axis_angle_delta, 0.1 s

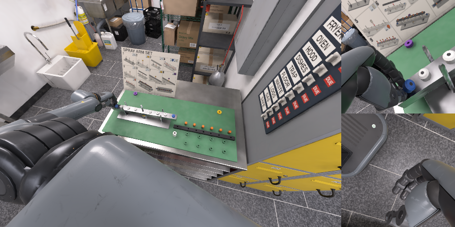R 12 -339 700, -78 0 -63, 63 1 -78, 32, tips 17 23 124, 26 71 125, 6 71 124, -15 71 121. L 338 599 970, 6 -4 -100, -96 -29 -5, 2, tips 16 -38 123, 24 -57 125, 6 -56 125, -13 -41 67. Base. Head 31 57. Camera 106 31 1619, 47 28 -84, 51 -86 0

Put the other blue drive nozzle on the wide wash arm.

right position: 0.1 0.2 0.1; rotation: -0.72 0.69 -0.01 0.2; gripper: 3.1; thumb: 0.0 0.0 0.0; index: 0.0 0.0 -0.1; middle: 0.0 -0.1 0.0; ring: 0.0 0.0 0.0
left position: -0.1 0.1 -1.3; rotation: -0.62 0.67 0.41 0.4; gripper: 0.4; thumb: 0.0 0.2 0.0; index: 0.0 0.0 0.0; middle: 0.0 0.0 0.0; ring: 0.0 0.0 0.0
base: 0.0 0.0 0.0
